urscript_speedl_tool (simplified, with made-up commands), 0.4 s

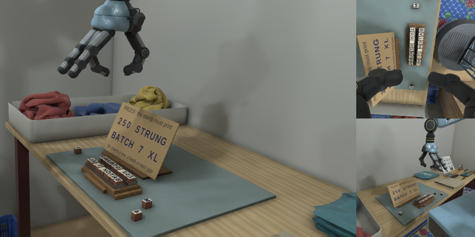R -143 136 937, 2 100 1, -79 2 -61, 40, tips 0 -33 158, 30 125 157, 0 30 160, -30 125 157. Base. Camera 443, 2 25 97, 100 -8 0

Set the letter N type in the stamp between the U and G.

speedl(in_tool([0.014, 0.006, 0.020, 0.00, 0.00, 0.00]), a=5)
rq_move(188)
set_thumb([0.000, 0.000, 0.000])
set_index([0.000, 0.000, 0.000])
set_middle([0.000, 0.000, 0.000])
set_ring([0.000, 0.000, 0.000])
set_base([0.000, 0.000, 0.000])
